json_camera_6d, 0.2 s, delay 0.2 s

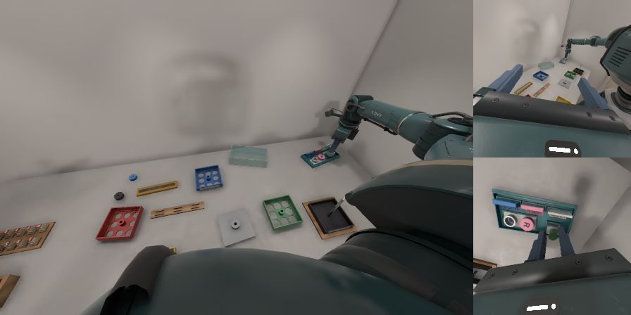R 430 -42 723, -2 70 71, 67 -52 53, 24. L -422 116 172, 72 -44 54, 69 56 -47, 110. Base. Head -25 45. Camera 535, 0 -71 -71
{"right": {"position": [0.430, -0.042, 0.723], "rotation": [-0.741, -0.489, 0.461, 0.671, -0.521, 0.528], "gripper": 0.024}, "left": {"position": [-0.422, 0.116, 0.172], "rotation": [0.096, -0.705, -0.702, 0.686, 0.558, -0.467], "gripper": 0.110}, "base": [0.000, 0.000, 0.000], "head": [-0.437, 0.784]}

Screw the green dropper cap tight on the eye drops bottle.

{"right": {"position": [0.430, -0.041, 0.723], "rotation": [-0.740, -0.482, 0.470, 0.673, -0.521, 0.525], "gripper": 0.010}, "left": {"position": [-0.422, 0.116, 0.172], "rotation": [0.096, -0.705, -0.703, 0.686, 0.558, -0.467], "gripper": 0.110}, "base": [0.000, 0.000, 0.000], "head": [-0.436, 0.784]}
